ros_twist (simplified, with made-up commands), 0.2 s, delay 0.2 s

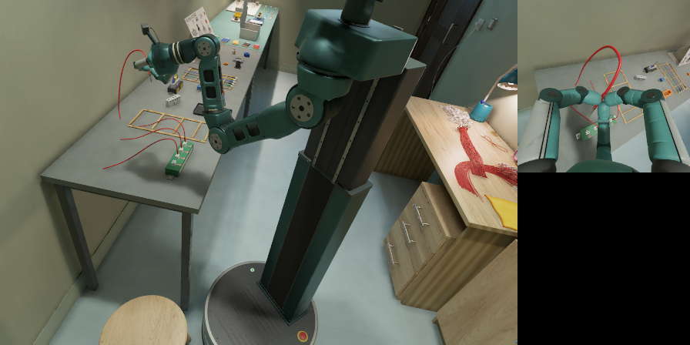R 268 -528 1199, 13 -80 -59, -99 -7 -12, 4, tips 0 -13 136, 8 5 136, -7 4 136. Base. Camera 619 427 1620, -54 -56 -62, -79 58 16

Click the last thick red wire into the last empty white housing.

twist: {linear: {x: 0.000, y: -0.002, z: -0.011}, angular: {x: 0.00, y: 0.00, z: 0.00}}
gripper: {position: 0.000}
thumb: {thumb_x: 0.000, thumb_y: 0.000, thumb_z: 0.000}
index: {index_x: 0.000, index_y: 0.000, index_z: 0.000}
middle: {middle_x: 0.000, middle_y: 0.000, middle_z: 0.000}
cmd_vel: {linear: {x: 0.000, y: 0.000}, angular: {z: 0.00}}
